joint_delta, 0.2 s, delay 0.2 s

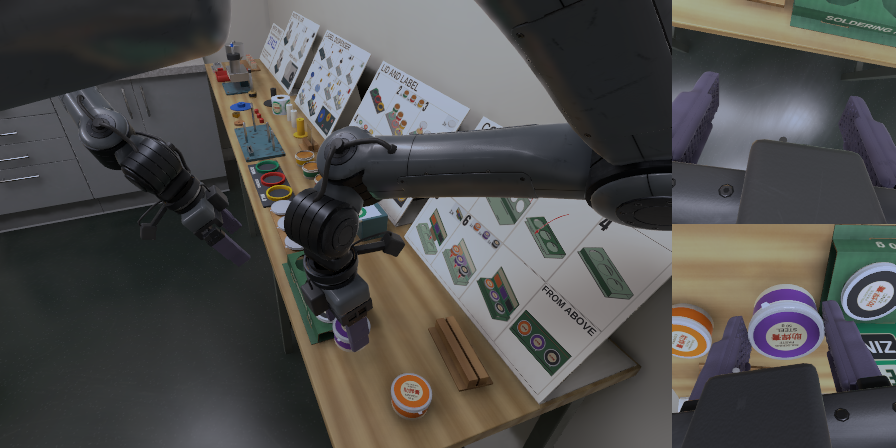R joints 43 34 -103 117 -73 -62 15, 206 -143 81, 16 -7 -99, 40 92 0, 57. L joints 43 53 -122 120 19 -48 59, 253 143 86, 41 -29 -87, -58 -81 0, 94. Torso joints 681. Base. Camera -124 -360 558, 66 47 -59, 57 -82 -1

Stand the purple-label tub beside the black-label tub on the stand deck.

R530393479441394551804497 L500499500498500502501500 T501 B500500500
